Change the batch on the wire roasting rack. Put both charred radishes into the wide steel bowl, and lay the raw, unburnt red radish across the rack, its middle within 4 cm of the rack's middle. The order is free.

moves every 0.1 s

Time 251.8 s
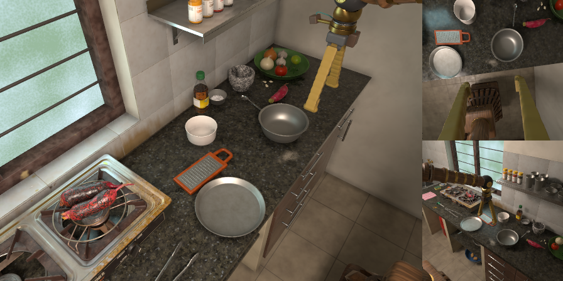C545 R588654455500600500562500579140

R500500500500500500460
R494501498500500500460
R485501495500500500460
R473502492500498500500
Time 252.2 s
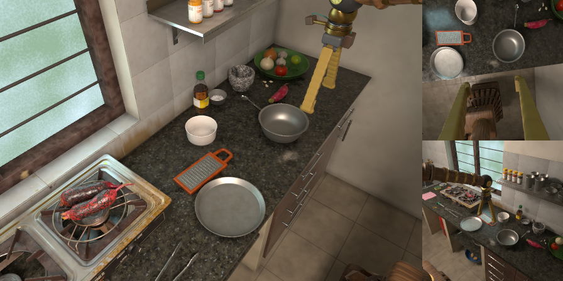C545 R583654454500600500561499579139

R462504488500496500500
R455505486500493501460
R452505485499490501460
R450505484499488501460
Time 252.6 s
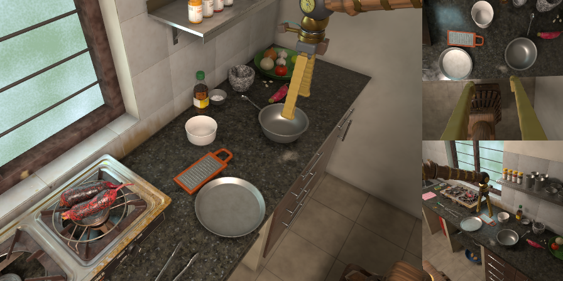C545 R564656448501600500552499586108

R449505483499488501460
R449505484499487502460
R449506484499486502467
R448505484500486502500
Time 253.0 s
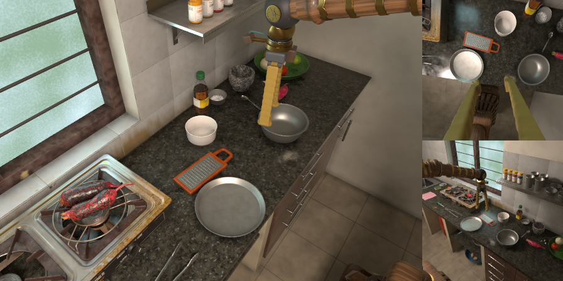C545 R542659440501600501534499594072

R449505484499487502500
R449505485499487502500
R449506484499486501500
R449506484499486501500
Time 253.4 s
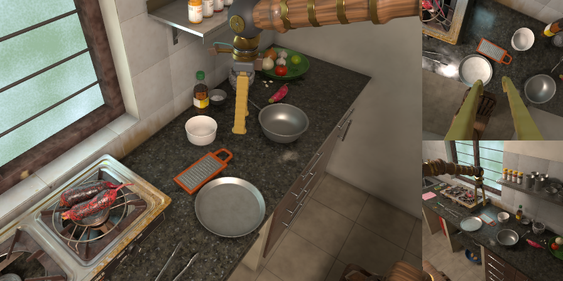C545 R519661433502600500514499599061

R449505484499487502500
R449505484500487502500
R449505484500487501500
R449505484499486501500
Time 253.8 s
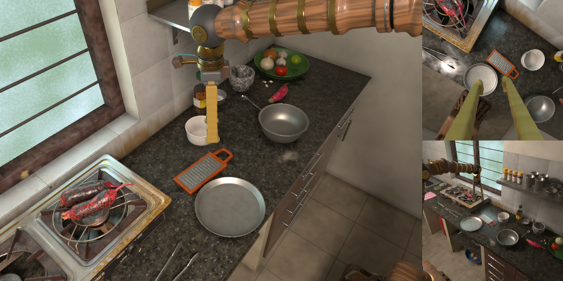C545 R500663427501600501497499600061

R449506484499486502500
R449506484499487502500
R449505484500487501500
R449506484500486501500
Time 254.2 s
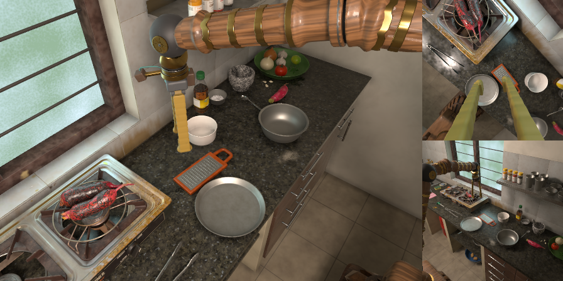C545 R475666419501600501474500597061

R449506484499486501500
R449506484499488501500
R449506485500489502500
R450507484500491502500
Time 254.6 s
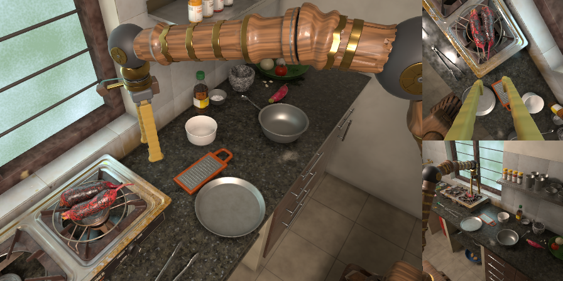C545 R453668412501600501457500590061

R450507484499493501500
R449507484499496501500
R449508484
R449508483
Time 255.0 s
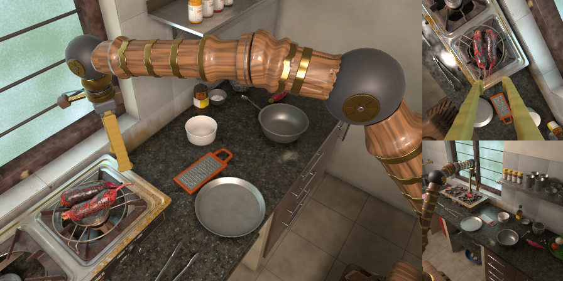C545 R431672405501600500452501588061

R449509484
R450509485
R453510486
R460510487
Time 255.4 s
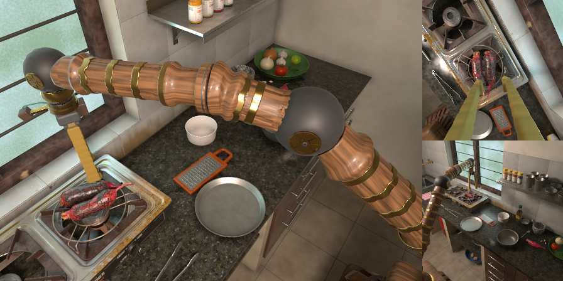C545 R412675399501600500453500588061

R469510490500500501500
R480507494
R488505497
R495501499
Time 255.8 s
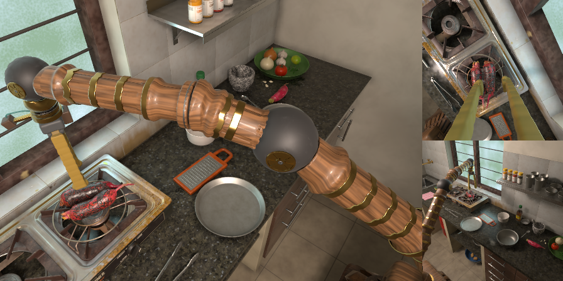C545 R402678395500600500452500588061

R498501500
hold
hold
R501501500
R501507500
